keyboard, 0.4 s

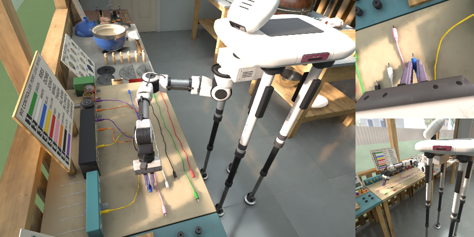R -71 855 514, 13 87 -48, -97 1 -24, 11. Base. Camera 882, 4 67 74, 100 -5 0

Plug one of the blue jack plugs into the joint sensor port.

> a20 r37 s3 e12 x11
